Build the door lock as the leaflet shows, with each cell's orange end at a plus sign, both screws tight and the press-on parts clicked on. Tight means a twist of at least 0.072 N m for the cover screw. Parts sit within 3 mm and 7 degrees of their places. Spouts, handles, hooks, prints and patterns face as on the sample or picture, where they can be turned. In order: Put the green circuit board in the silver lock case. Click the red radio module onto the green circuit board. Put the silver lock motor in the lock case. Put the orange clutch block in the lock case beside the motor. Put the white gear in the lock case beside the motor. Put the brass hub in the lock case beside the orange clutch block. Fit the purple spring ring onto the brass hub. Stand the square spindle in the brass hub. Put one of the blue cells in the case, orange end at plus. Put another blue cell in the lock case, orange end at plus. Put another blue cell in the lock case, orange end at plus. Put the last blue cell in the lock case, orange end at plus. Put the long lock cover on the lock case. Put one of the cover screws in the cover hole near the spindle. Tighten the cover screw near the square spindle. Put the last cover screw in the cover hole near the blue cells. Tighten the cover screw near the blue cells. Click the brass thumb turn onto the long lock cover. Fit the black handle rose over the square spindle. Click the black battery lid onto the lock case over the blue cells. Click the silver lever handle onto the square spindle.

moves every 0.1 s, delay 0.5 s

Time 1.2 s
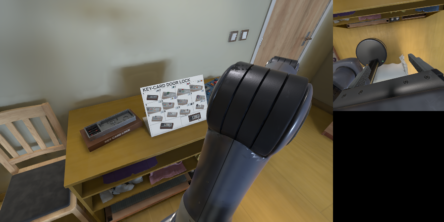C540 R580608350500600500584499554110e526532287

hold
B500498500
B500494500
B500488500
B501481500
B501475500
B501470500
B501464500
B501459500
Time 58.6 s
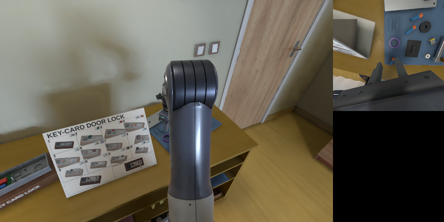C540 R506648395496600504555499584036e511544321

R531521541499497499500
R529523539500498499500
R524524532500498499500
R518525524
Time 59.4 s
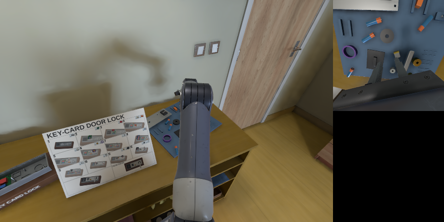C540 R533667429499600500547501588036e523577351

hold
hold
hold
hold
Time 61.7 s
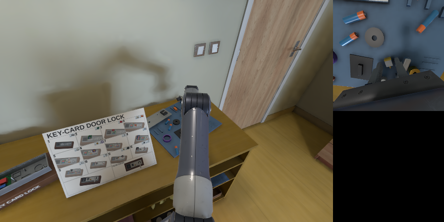C540 R535679432500600500545500589036e524587356

hold
R500499499501500500464
hold
hold
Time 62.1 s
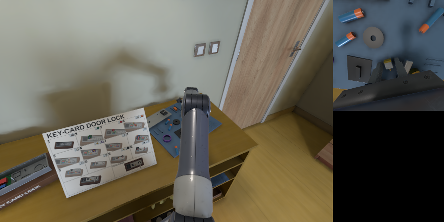C540 R535681432500600500545500589036e524587356

hold
hold
hold
hold
hold
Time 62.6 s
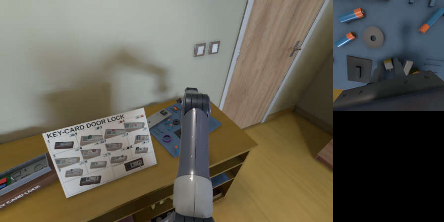C540 R535681432500600500545500589021e524587356

R500493500
R500487499
R500478499
R498471496500499500500
R490465487500496500500
R482463478500494500500
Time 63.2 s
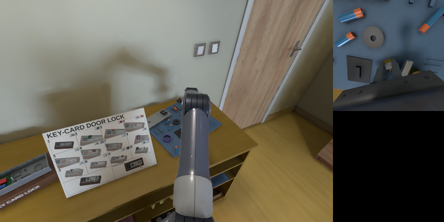C540 R535680432500600500545500589019e524587355

R475465471500493500500
R473470467499492500500
R472474465499491500500
R471475464499491500500
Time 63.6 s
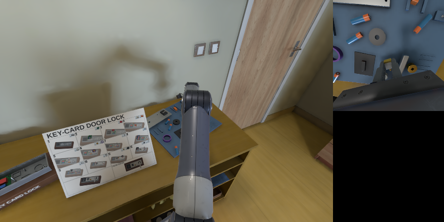C540 R534669430500600501543500590019e523578352

R470475463500490500500
R470475464500490501500
R470475464499490501500
R471476465499490500500
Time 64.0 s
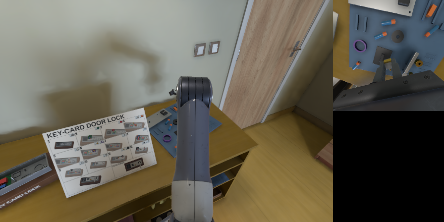C540 R524657419500600501534499594019e519565343

R471476465500490500500
R471476465500491500500
R471476465499492500500
R472477466499493500500
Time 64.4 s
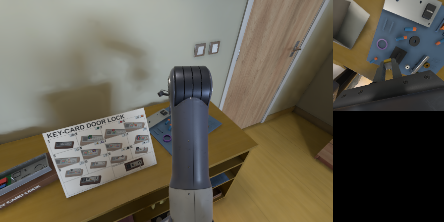C540 R508645402500600500517500599019e511548326

R475479470500494501500
R479483474500495501500
R488490485
hold
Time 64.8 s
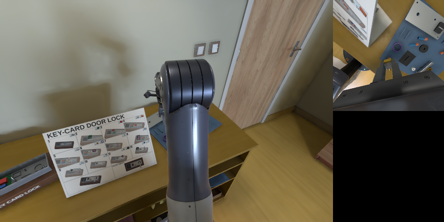C540 R497636388500600501505499600019e508541314

hold
hold
hold
hold
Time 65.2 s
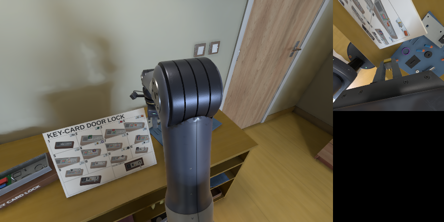C540 R486627376500600501496499600019e506535301

R501500500
R501500501
hold
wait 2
B501503500
